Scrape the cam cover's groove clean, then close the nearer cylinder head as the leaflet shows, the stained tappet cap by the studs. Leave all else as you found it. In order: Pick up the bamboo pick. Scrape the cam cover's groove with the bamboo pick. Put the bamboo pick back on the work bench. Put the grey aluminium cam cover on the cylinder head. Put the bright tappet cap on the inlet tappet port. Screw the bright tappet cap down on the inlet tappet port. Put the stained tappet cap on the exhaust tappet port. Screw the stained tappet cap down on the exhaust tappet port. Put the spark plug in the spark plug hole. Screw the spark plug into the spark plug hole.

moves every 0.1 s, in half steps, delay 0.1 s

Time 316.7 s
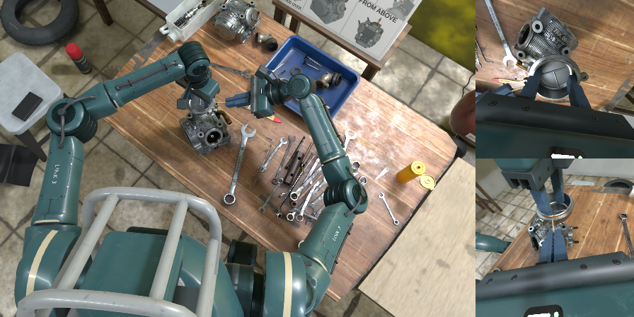C572 R496734366412547502502500600001e569718295 L477736368499600500423499563046e413685330

L503502495497618501500e498506499
L505496496497616501500
L504500493497616501500
Re502504501 L504502493498616499500e497500501
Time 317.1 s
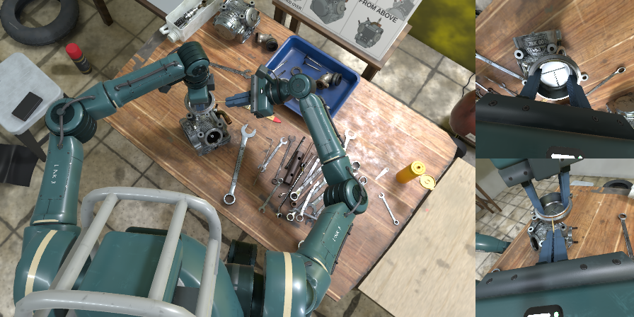C572 R496734366412547502503500600001e569718295 L477736368499600500495500600046e413685330

R499500502 L503500495498618499500e494498499
Re502506501 L503498495498618499500
L503500495498616499500e502500501
L503500495497616501500
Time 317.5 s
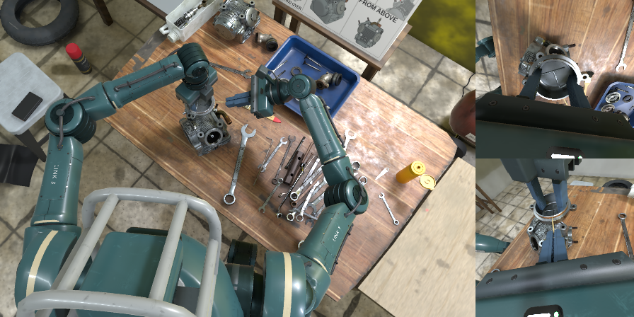C572 R496735366412547502503500600001e569718295 L477736367500600500571500570047e412686330

L503496495500616500500
L504498493498616499500
Re500500500 L503500495498616499500e498496499
L504500493498616499500
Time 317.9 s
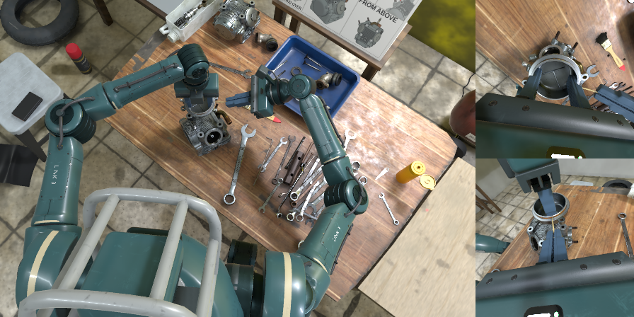C572 R496735366412547503503500600001e569719295 L477736367499600500600500493047e412686330

L504498493500616500500
L503498495500608500500
L502500497498570499500
L504500497498528499500
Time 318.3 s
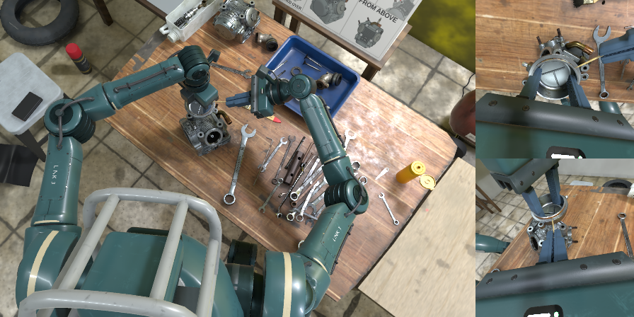C572 R496735366412547503503500600001e569719295 L478736366499600501567501426047e412686330

hold
hold
L503500499500456500500e503494499
L502500501501408498500
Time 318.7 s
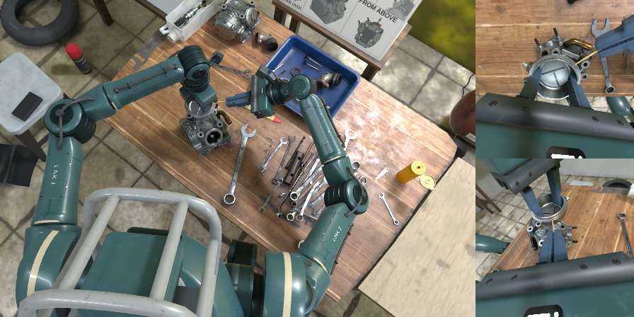C572 R496735367412547503503500600001e569719295 L478736366499600500565500424047e412686330

L500498504503388499500
R497498496 L499496506503386499500e500494500
L500498504500386500500
L500500504500386500500
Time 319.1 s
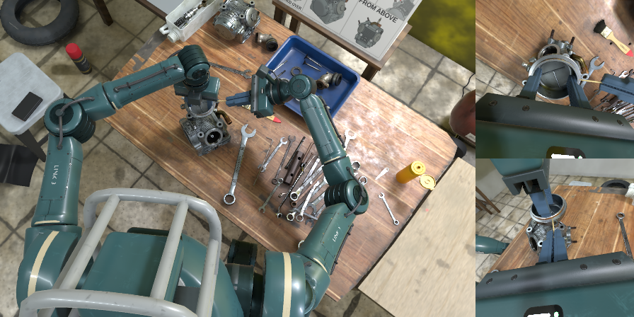C572 R496734367412547504504500600001e569719295 L478736366500600500600500495047e412685330

R497504498 L500502504503386499500e500502500
L500498504503386499500
L501498503503386499500e500496500
L501500503500388500500
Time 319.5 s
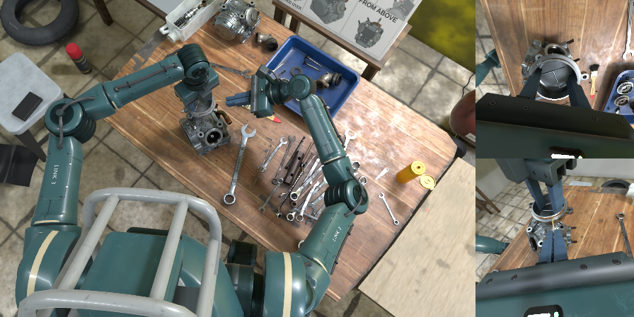C572 R496735367412547504504500600001e569719295 L477736367500600500570500571047e412685330

L501500503500388500500
L501500503503386499500e504496500
R497500498 L503498504503386499500
L503498504501388498500
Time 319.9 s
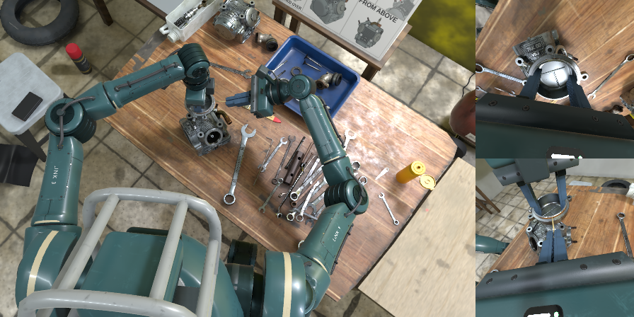C572 R496735367412547504504500600001e569719295 L477736367499600500494500600047e412685330

R498498499 L503496504501386498500e504494500
L503500502501388498500
L503498502503386499500
R497498498 L503498504501386498500
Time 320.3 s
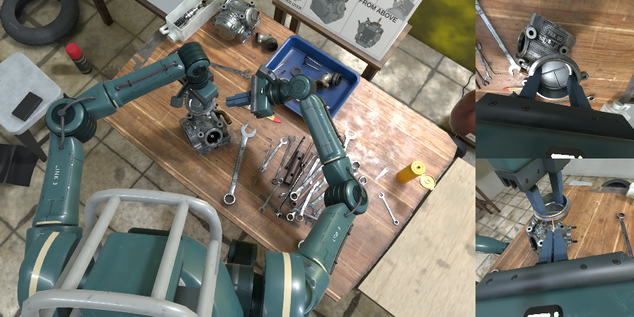C572 R496735367412547503504500600001e570720295 L478736368500600500422500563047e413685330

L503498504501386498500e503496502
L503500504500388500500
L503500502502386501500
L503502502503386499500e504498500
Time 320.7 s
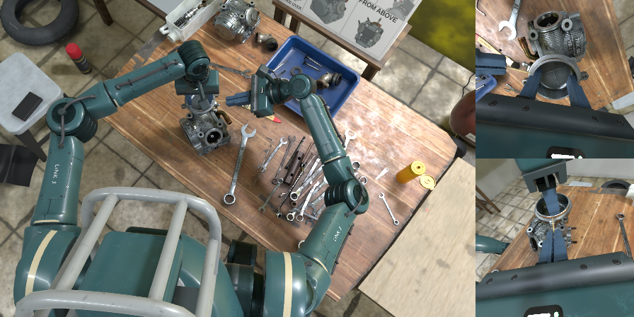C572 R496734367412547503504500600001e569718295 L478736368499600500401499484047e413684330

L503498504503388499500
L502496505501388498500
R498498499 L504496505501386498500
L503500504503386499500e502496501
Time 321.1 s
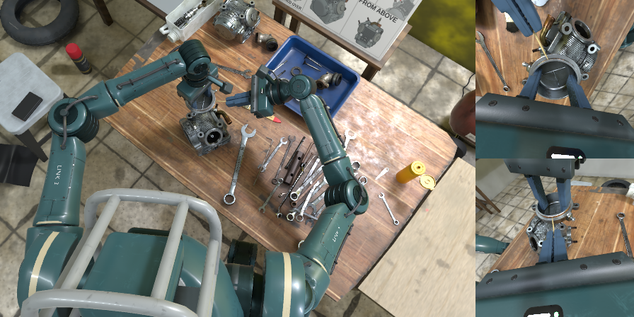C572 R496734367412547503504500600001e570720295 L478736369499600500446499416046e414685330

Re496498500 L503500504503386499500
L503500504501394498500e503494499
L503502504501434498500
L502496501501474498500
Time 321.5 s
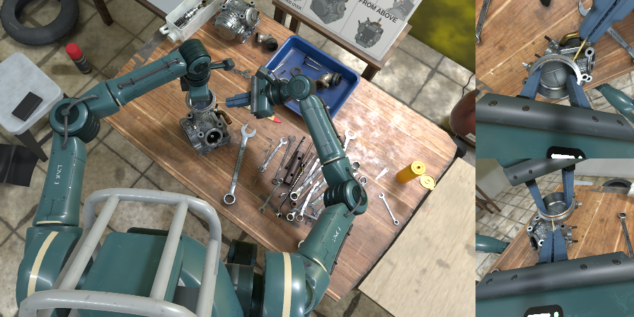C572 R496735366412547503503500600001e569720295 L478736370499600500520500402047e415684330

L501498498
L500500500500500500500
R497500501 L503500499500510500500
L501498498500548500500
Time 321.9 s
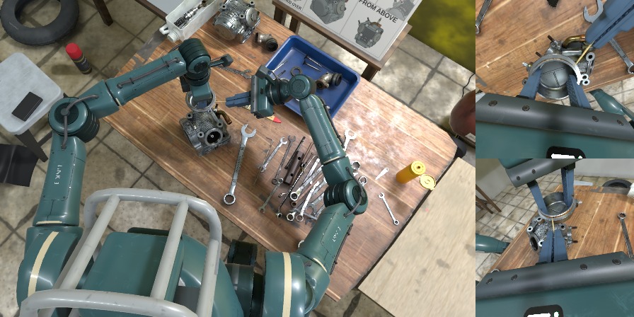C572 R496735366412547503503500600001e569720295 L478736370500600500525500403047e415684330

L500498496500590500500
L501500494497610501500
L502500492497616501500e500498500
L502500492497616501500e496496500
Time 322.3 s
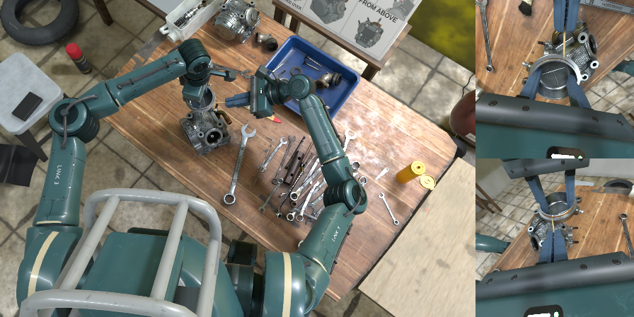C572 R496735366412547502502500600001e569720295 L478736370499600500463500407046e414685330

L500500491498616499500e496500500
L502502492498616499500e497500501
R498502503 L501502494497616501500
L501496494497618501500
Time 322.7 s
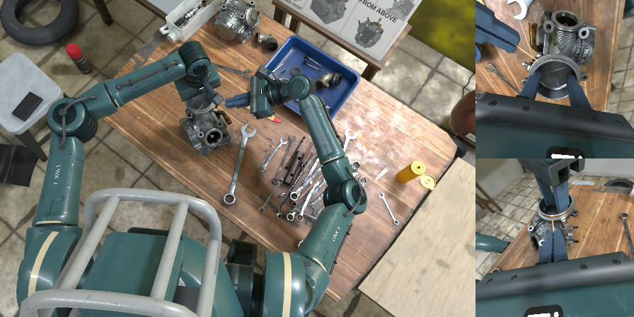C572 R496735366412547502502500600001e569720295 L478736369499600501406500465047e414685330

L502500492497616501500
L502500492497616501500e496502500
Re501500498 L502500492498618499500e497496501
L502500492498618499500e497498501
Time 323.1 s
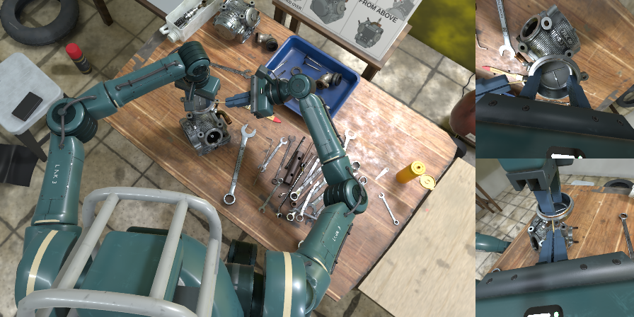C572 R496734366412547502502500600001e569719295 L478736368499600501411499546046e413685330

L503502495497616501500e498506499
R501496503 L503496495497616501500
R499500502 L504500493497616501500
Re500500500 L503500495497616501500e500496500
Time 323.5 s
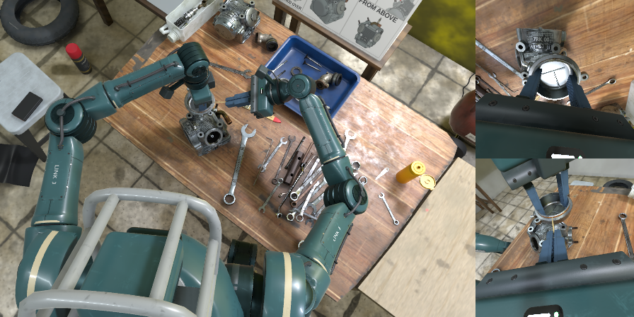C572 R496734366412547502503500600001e569719295 L477736368499600500475499597046e413685330

L503500495497616501500
L503498495498616499500
L503500495498616499500
Re501502498 L503500495498616499500e498498499
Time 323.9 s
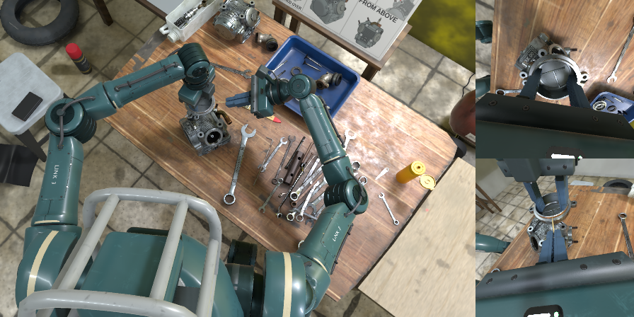C572 R496735366412547502503500600001e569719295 L477736367500600500556500583047e412685330

L503500495497616501500
L503498495497616501500
L503498495498616499500
R499500502 L504498493498616499500e500496500
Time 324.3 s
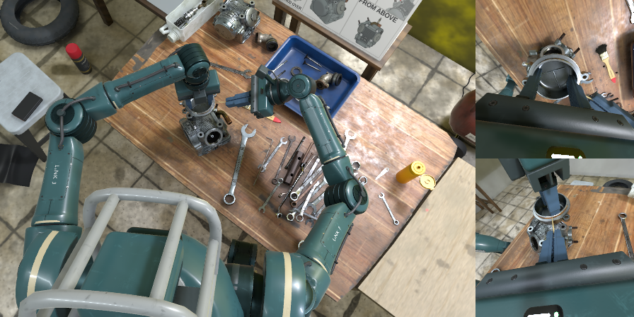C572 R496735366412547502503500600001e569719295 L477736367499600500599501515047e412685330

L504500493498616499500e497494501
L504498493498616499500
L503498495498608499500
L502504497498570499500
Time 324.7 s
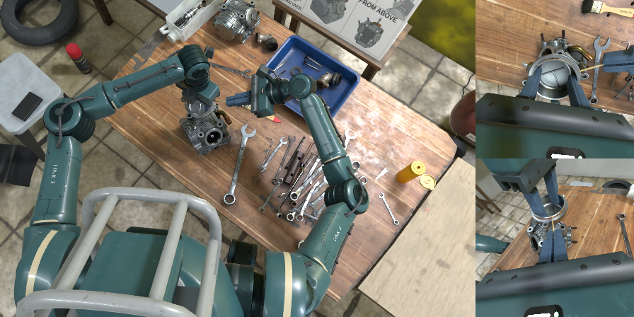C572 R496734366412547503503500600001e569718295 L478736366499600500577501436046e412685330

hold
hold
L503498499500502500500
hold
L503498499500494500500
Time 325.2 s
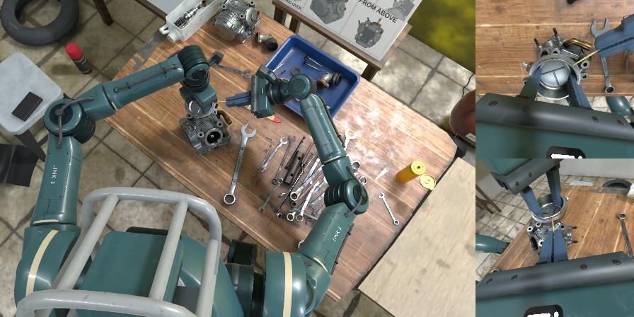C572 R496735367412547503503500600001e569718295 L478736366500600500563500422047e412686330

L501498498500454500500
L502500501501412498500e503496499
L500500504503390499500
L499498506503386499500
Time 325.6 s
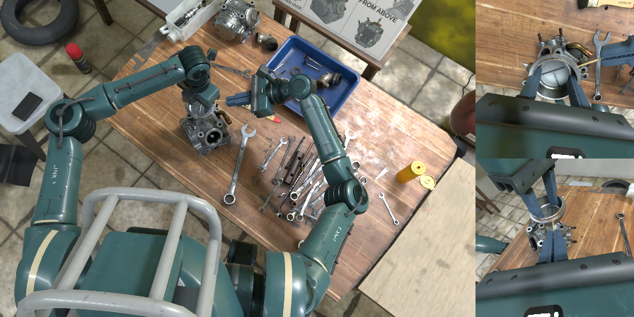C572 R496735367412547504504500600001e569719295 L478736365500600500584500446047e412685330

L499496506501386498500
L499500506500386500500e504496500
L499500506502386501500
R497500496 L501498503502386501500
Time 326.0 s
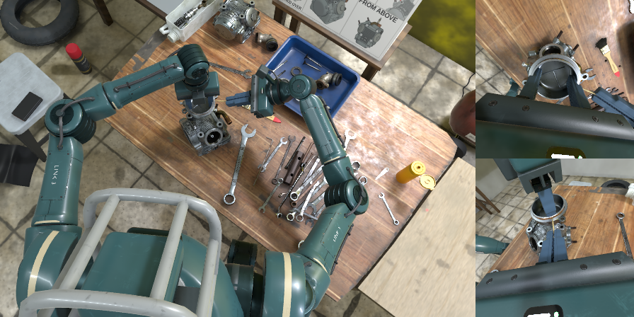C572 R496735367412547504504500600001e569719295 L478736366500600499596500526047e412686330

L501500503503386499500e498498499
R497500498 L501500503503386499500
L501498503501386498500
L501498503500388500500e503498499
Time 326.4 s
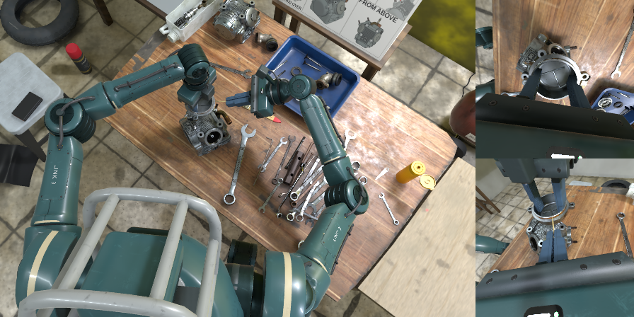C572 R496734367412547504504500600001e569719295 L478736367500600500545500590047e412685330

L503500504500388500500
L503500504502386501500
Re499502502 L503500504503386499500e503496499
L503498504503386499500
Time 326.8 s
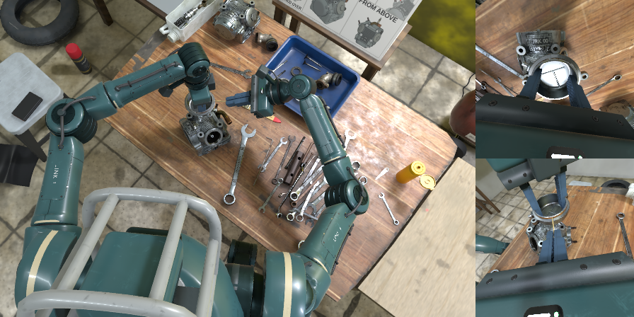C572 R496734367412547504504500600001e569718295 L477736367499600500464500593047e413686330

L503498504501386498500
L503498502501388498500e504496500
L503500502503386499500
L503498504503386499500
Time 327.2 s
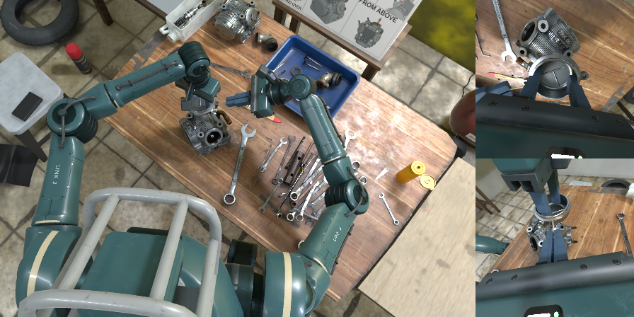C572 R496734367412547504504500600001e570719295 L478736368499600500406499535047e413685330

L503498504501388498500
R497500498 L503498504501388498500e504494500
R498502499 L504500505501386498500
L504498505503386499500
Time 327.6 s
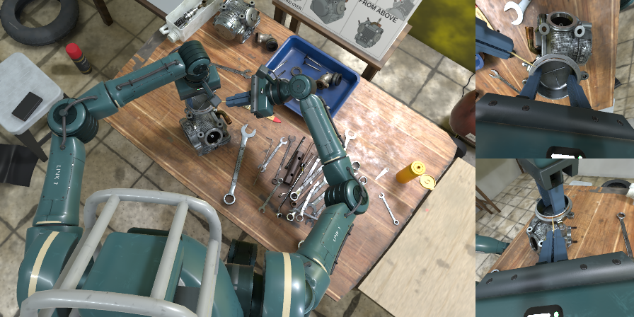C572 R496735367412547503504500600001e570719295 L478736369499600500411499454046e414685330

L503498504503386499500
L503498504501386498500e502496501
Re496496500 L503500504501388498500
L503500504503394499500e506492501
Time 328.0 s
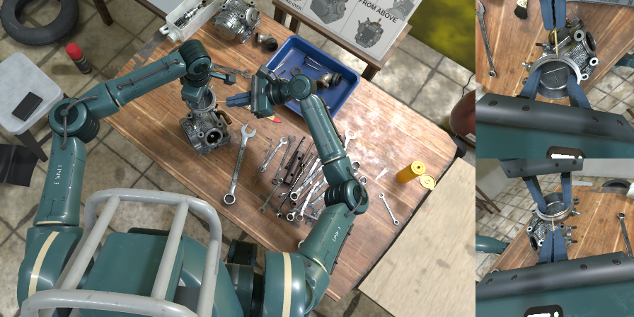C572 R496735367412547503504500600001e569719295 L478736370500600500475500403047e414685330

L502502501500434500500
L502496501500476500500
L501500498500496500500
L503500499
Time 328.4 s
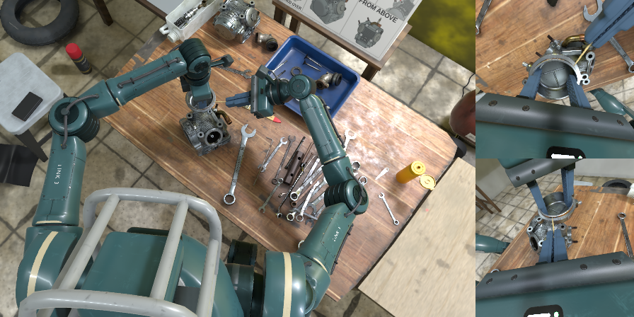C572 R496735366412547503503500600001e569719295 L478736370499600500525500403047e415684330

hold
L503500499501508498500
L501500498498548499500
L500500496498590499500
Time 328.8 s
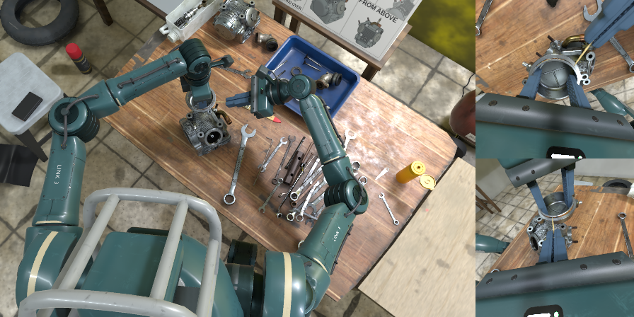C572 R496735366412547503503500600001e569719295 L478736370500600500520501402047e415684330

L501500494498612499500
L501500494498616499500
L501498494497616501500e497496498
R498498503 L499500493499616502500
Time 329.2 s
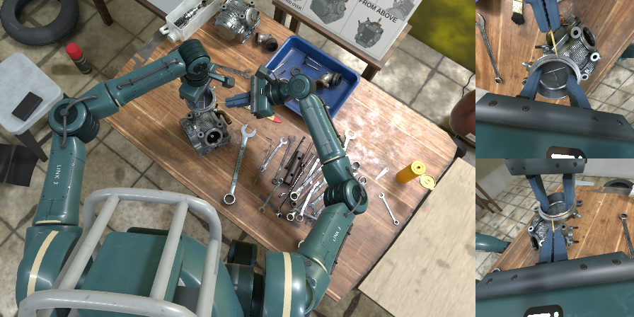C572 R496735366412547502502500600001e569719295 L478736370500600500444500417047e414685330

L501498494498614499500
L502500492497614501500
L502500492497616501500e500498500
L502500492497618501500e500494500
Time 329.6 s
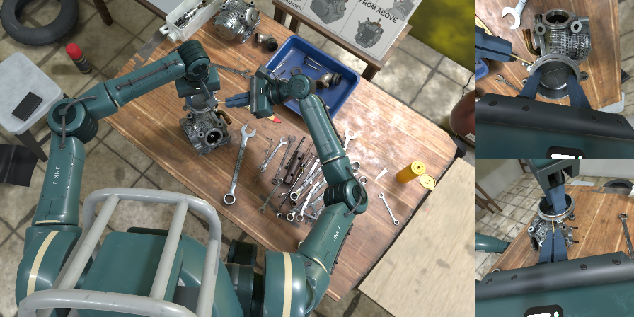C572 R496735366412547502502500600001e569719295 L478736369499600500401499485047e414685330

L501498494498616499500e497498501
R500500504 L501498494498616499500
L502500492497616501500
L503500495497616501500
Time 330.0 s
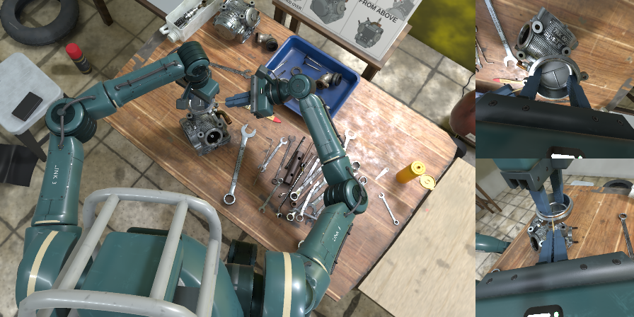C572 R496735366412547502502500600001e569719295 L477736368500600500423500564047e413685330

R496500503e501500498 L503500495498616499500e498496499
R496500503e499504497 L501500494498616499500
R499500502 L501498494498616499500
L503498495497614501500
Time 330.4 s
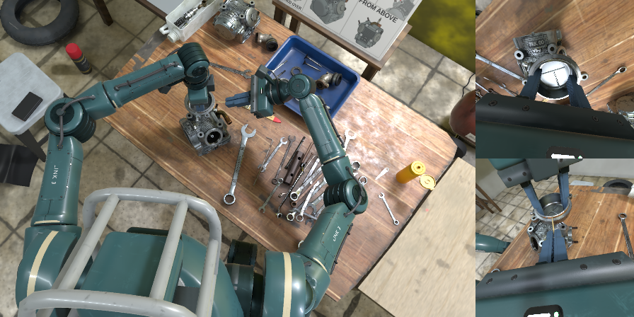C572 R496734366412547502503500600001e569719295 L477736367499600500496500600046e412685330

L502500497497616501500
R497500501 L502500497498616499500e502496501
L503500495498614499500
L503498495498614499500
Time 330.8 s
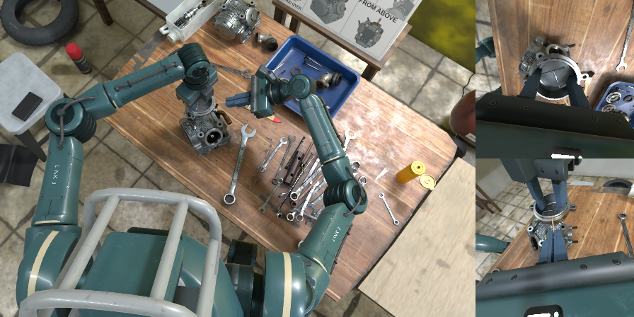C572 R496735366412547502503500600001e569719295 L477736367499600500572501569047e412685330

L503498495498614499500
L503500495498616499500
L504500493498616499500e502494501
R500500500 L504498493498614499500
